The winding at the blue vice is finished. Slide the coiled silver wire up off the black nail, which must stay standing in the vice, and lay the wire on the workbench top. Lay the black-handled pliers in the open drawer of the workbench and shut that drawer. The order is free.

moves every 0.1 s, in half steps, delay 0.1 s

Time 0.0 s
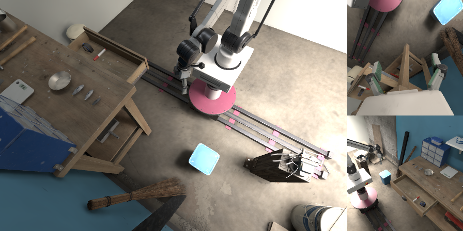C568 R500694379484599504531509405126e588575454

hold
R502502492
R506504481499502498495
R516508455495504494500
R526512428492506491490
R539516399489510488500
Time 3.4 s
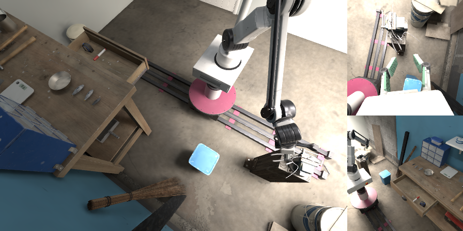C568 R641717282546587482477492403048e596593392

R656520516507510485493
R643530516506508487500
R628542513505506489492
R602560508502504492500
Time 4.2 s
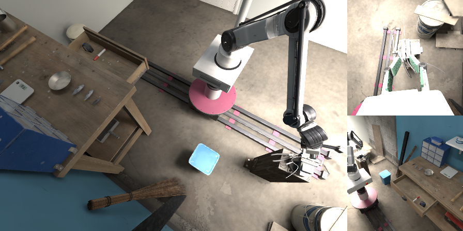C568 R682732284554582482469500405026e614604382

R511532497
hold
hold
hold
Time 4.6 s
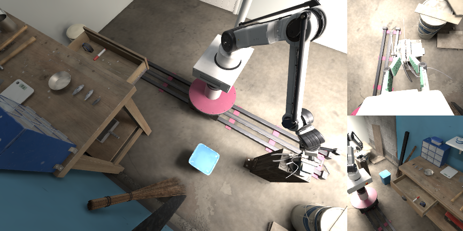C568 R685738284555582482470500405026e616608378

R502502501
R504508499
R507520498
R511536497
R518552497
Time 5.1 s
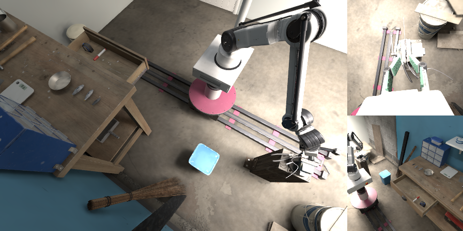C568 R686740284555582482470500405026e617609378

R520562496
R523562494500500500496
R521554494
R519544493500502500494
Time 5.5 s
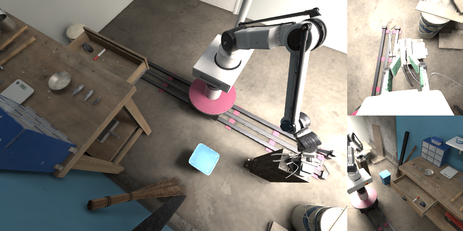C568 R689749283555582482470500405026e620615373

R516534494
R511524497
R509514498
hold
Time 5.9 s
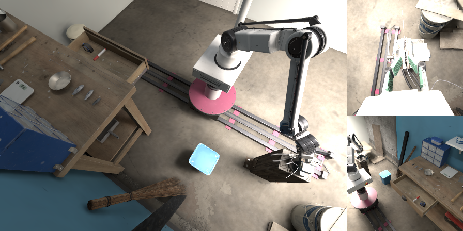C568 R692755282555582482469500405020e623620370

hold
hold
R500500500
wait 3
R501498498500500500487
hold
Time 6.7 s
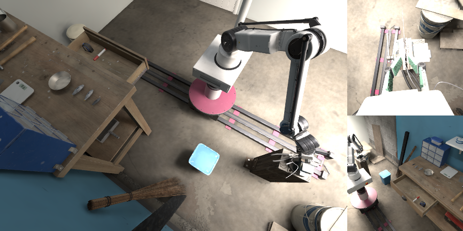C568 R692756282555582482469500405020e623621370

hold
hold
hold
R498498499
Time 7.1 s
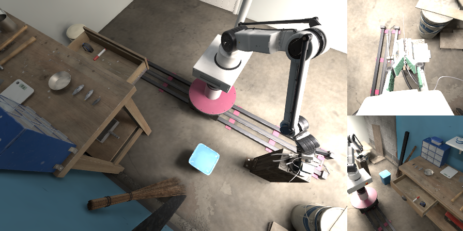C568 R692756282555582482469500405006e623621370

R498492499500500500497
R498484499
R500476500
R500468500
